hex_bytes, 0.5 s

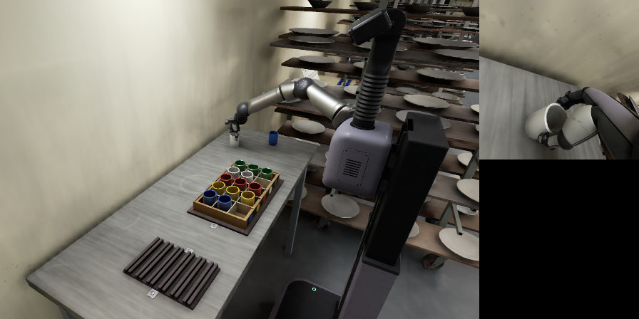R -5 637 1333, 0 100 -1, -31 1 95, 45, tips 13 8 105, 20 65 106, 5 66 105, -8 34 55. Base. Camera 696, 2 50 86, 100 -4 0

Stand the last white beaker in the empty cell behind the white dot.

8047FD6E8800800800A8D8088B17F17F97C27F47FF79B7ED8038007D9800800800
